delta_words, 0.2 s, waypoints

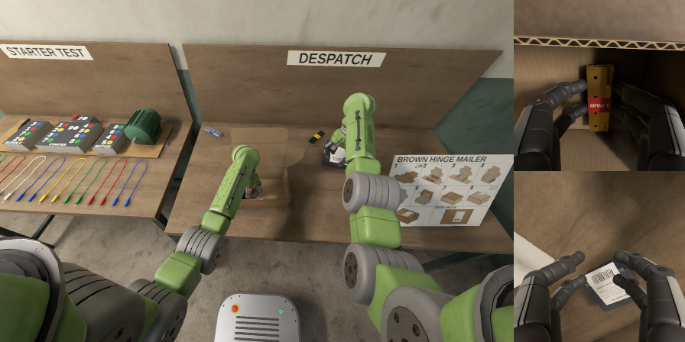R 335 614 537, 5 100 4, -70 1 71, 37, tips 18 -26 147, 18 27 147, -18 27 146, -18 -26 147. L -39 739 446, 0 100 7, -100 0 -3, 32, tips 18 24 146, 18 -24 146, -18 -23 146, -18 24 146. Base. Camera 1559, 0 80 61, 100 0 0

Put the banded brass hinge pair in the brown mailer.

R right 0 close 1i500500500m500500500r500500500 L right 1 up 2 open 1t500500500i500500500m500500500r500500500 B500500500
